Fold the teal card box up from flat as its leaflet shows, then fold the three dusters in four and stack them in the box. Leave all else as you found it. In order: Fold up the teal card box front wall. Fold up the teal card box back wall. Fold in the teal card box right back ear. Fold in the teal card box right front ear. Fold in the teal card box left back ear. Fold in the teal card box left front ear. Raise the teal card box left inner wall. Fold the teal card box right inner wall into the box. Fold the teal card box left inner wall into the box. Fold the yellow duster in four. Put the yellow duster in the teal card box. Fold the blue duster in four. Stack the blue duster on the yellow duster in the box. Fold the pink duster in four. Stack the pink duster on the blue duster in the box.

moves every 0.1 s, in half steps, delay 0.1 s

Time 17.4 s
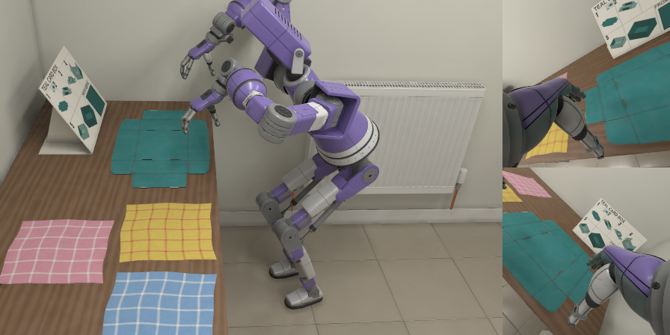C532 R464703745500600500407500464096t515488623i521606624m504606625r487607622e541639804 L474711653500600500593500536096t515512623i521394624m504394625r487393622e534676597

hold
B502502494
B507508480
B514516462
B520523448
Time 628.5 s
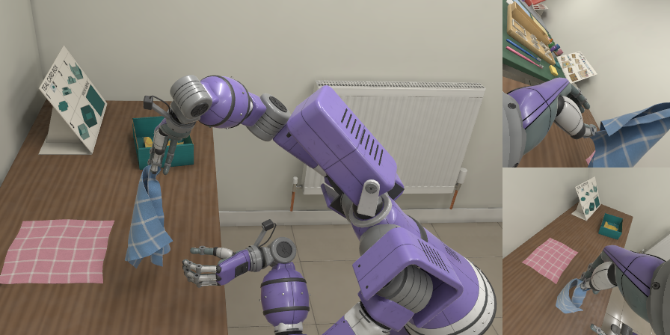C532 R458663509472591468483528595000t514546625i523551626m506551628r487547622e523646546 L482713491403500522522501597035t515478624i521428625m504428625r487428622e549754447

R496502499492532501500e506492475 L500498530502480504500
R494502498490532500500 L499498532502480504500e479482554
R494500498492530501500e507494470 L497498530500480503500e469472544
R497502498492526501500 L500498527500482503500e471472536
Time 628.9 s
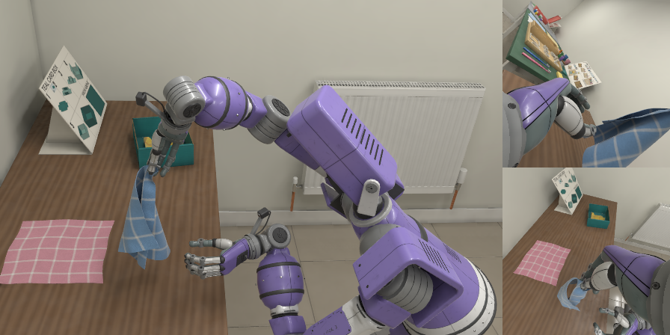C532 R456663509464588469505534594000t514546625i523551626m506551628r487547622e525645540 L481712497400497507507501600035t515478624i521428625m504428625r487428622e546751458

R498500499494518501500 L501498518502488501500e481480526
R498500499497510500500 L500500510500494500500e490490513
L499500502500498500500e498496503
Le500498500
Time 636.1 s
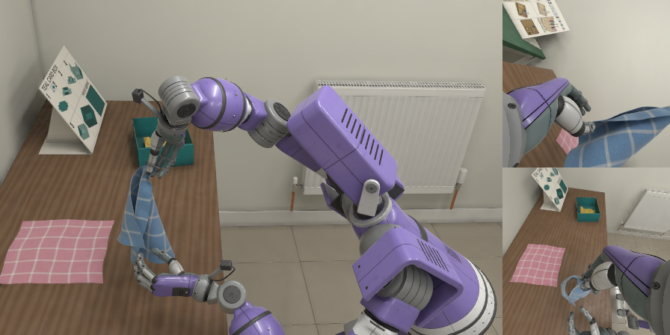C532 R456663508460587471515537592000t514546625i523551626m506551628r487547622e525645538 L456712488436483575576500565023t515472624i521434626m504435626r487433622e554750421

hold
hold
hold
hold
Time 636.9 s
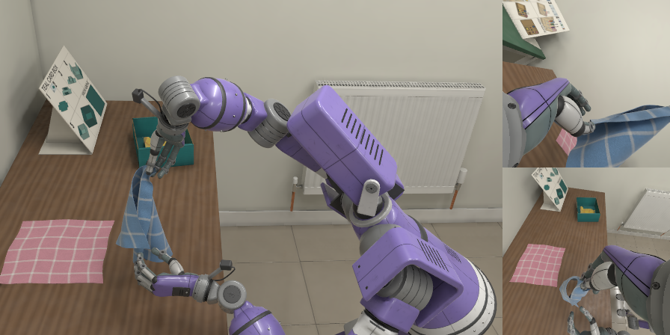C532 R456663508460587471515537592000t514546625i523551626m506551628r487547622e525645538 L456712488436483575576500565023t515472624i521434626m504435626r487433622e554750421

hold
hold
L505500504499494502500t500497499i500502499m500502499r500502500
L510500507499486502500t501493498i500505499m500503499e511526538
L513498510500478500500t500498500i500502500m500501500
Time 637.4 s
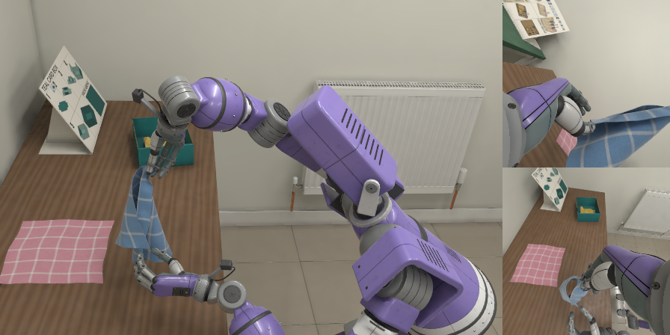C532 R456663508460587471515537592000t514546625i523551626m506551628r487547622e525645538 L457712489434483573574500567020t515470624i521435625m504436625r487435622e555752425

L513498512500472500500t501495499i500503499m500501499
L510498513502470501500t501491498i500505499m500503499
L506498515502472501500t500503501i500499501m500500501
L499496514500480500500i500497501m500499501
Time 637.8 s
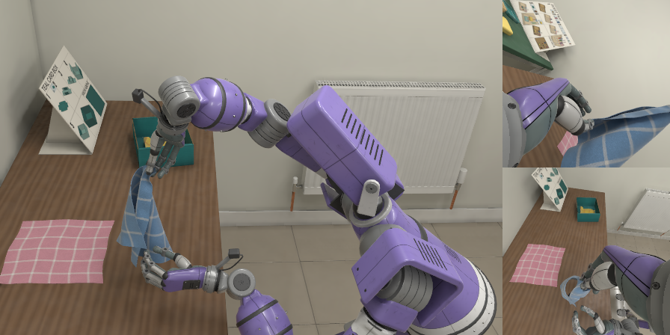C532 R456663508460587471515537592000t514546625i523551626m506551628r487547622e525645538 L458711490423483561562500578011t516464623i521439624m504438624r487435622e556757435

L495496514500486500500t499507502
L487496510500490500500
L483498510500492500500e484492521
L483498510500494500500
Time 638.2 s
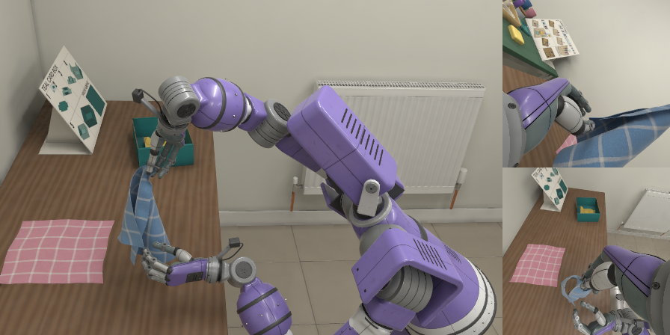C532 R456663508460587471515537592000t514546625i523551626m506551628r487547622e525645538 L457710493416483551552500585019t515470625i521436625m504437625r487435622e554757445

L487498508500496500500
L492498504
L497500500500498500500
hold
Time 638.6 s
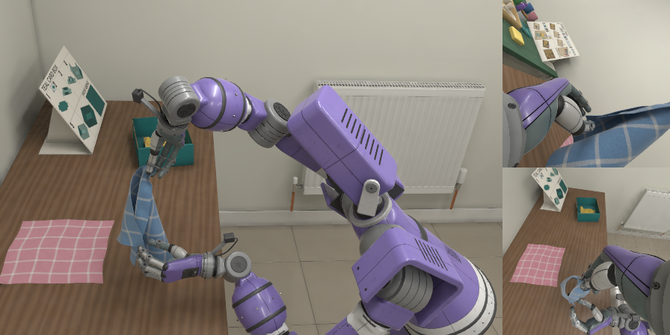C532 R456663508460587471515537592000t514546625i523551626m506551628r487547622e525645538 L454710494415483549550501587019t515470625i521436625m504437625r487435622e553757447

hold
Lt500497500i500501500m500502500r500502500
Lt500494500i500505500m500505500r500505500
Lt500494500m500505500r500505500
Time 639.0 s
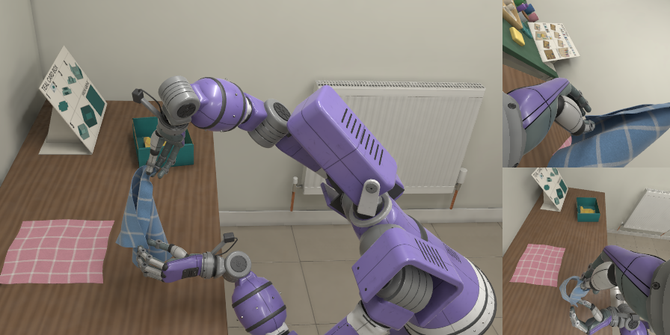C532 R456663508460587471515537592000t514546625i523551626m506551628r487547622e525645538 L454710494414483549549501587018t515470625i521437625m504437625r487436622e553757448

Lt500494500i500505500m500505500r500506500
Lt500495500i500505500m500505500r500506500
Lt500495500i500505500m500505500r500506500
Lt500495500i500505500m500505500r500506500
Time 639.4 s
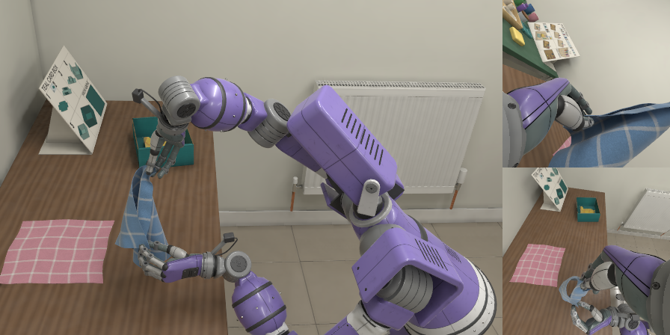C532 R456663508460587471515537592000t514546625i523551626m506551628r487547622e525645538 L454710494414483549549501587003t515461625i521444626m504444626r487444622e553757448

Lt500494500i500505500m500505500r500506500
Lt500493499i500506499m500506499r500506500
Lt500492499i500508498m500507499
Lt501487495i499509497m500505497
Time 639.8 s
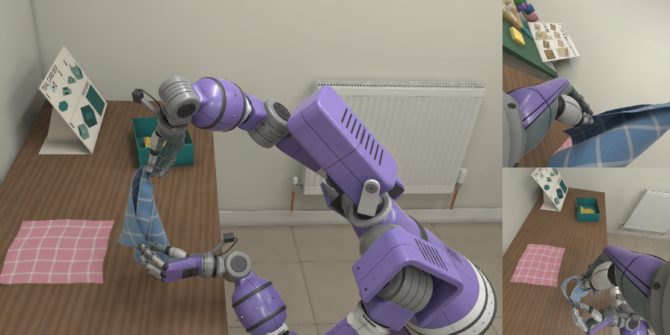C532 R456663508460587471515537592000t514546625i523551626m506551628r487547622e525645538 L454710494414483549549501587000t515461626i521447626m504448627r487452622e553757448

Lt503472489i498516493m501510495
Lt505460482i497522490m501513493
Lt505461482
Li499521490
